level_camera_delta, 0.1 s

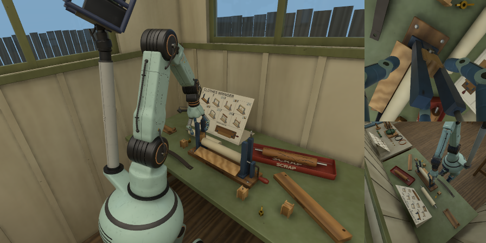R 46 556 1005, 11 99 8, 74 -14 66, 71, tips 0 -49 147, 35 19 147, -36 20 147. Base. Camera 740, -4 45 89, 100 8 0

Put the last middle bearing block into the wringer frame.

R500449500500500500497t500507500i502502499m500501499 B500500500
